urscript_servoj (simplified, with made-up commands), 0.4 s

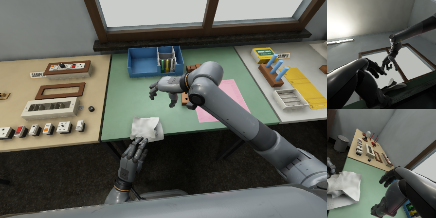R joints 16 38 -31 129 48 -66 -3, 485 -37 892, 11 17 -98, 52 83 20, 63, tips 17 7 124, 27 87 125, 6 87 125, -13 40 67. L joints -37 15 -38 98 -2 57 0, 338 51 787, 84 -51 -19, -22 0 -98, 63, tips 17 -7 124, 27 -86 125, 6 -87 125, -13 -40 67. Torso joints 619. Base. Camera 122 -7 1362, 56 -5 -83, -9 -100 0
right: servoj([0.2787, 0.6605, -0.5410, 2.2561, 0.8304, -1.1502, -0.0450])
right: rq_move(87)
right: set_thumb([0.017, 0.007, 0.124])
right: set_index([0.027, 0.087, 0.125])
right: set_middle([0.006, 0.087, 0.125])
right: set_ring([-0.013, 0.040, 0.067])
left: servoj([-0.6537, 0.2699, -0.6642, 1.7156, -0.0367, 0.9944, 0.0030])
left: rq_move(87)
left: set_thumb([0.017, -0.007, 0.124])
left: set_index([0.027, -0.086, 0.125])
left: set_middle([0.006, -0.087, 0.125])
left: set_ring([-0.013, -0.040, 0.067])
set_torso([0.619])
set_base([0.000, 0.000, 0.0000])

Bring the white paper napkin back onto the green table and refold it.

right: rq_move(86)
left: servoj([-0.8479, 0.4831, -0.5844, 2.0294, 0.0033, 0.7482, 0.2222])
left: set_ring([-0.013, -0.040, 0.066])
set_base([0.000, 0.000, 0.0003])
